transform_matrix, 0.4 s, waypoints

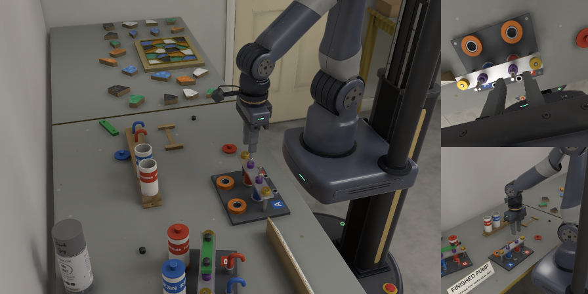R 331 72 140, 0 1 -100, -2 -100 -1, 28. Base. Camera 702 975 808, -25 -78 -57, -96 30 2
matrix: 1.000 -0.016 0.002 0.331 -0.016 -1.000 0.005 0.072 0.002 -0.005 -1.000 0.140; gripper: 0.028
base: 0.000 0.000 0.000

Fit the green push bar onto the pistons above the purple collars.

matrix: 0.938 -0.346 -0.003 0.423 -0.346 -0.938 0.005 -0.039 -0.004 -0.003 -1.000 0.130; gripper: 0.034
